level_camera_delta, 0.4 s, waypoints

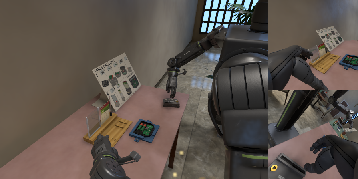R 243 532 929, -9 100 -3, -16 -4 -99, 36, tips 12 15 104, 20 64 105, 5 64 105, -8 34 55, -17 33 50. L -69 448 409, 22 78 58, 59 36 -72, 81, tips 13 10 103, 18 -89 104, 3 -89 105, -11 -90 102, -24 -88 86. Base. Camera 630, 0 47 88, 100 0 0

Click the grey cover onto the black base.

R514522519495495492500t499500500i500500500m500500500r500500500l500500500 L500500500500500500500 B500500500
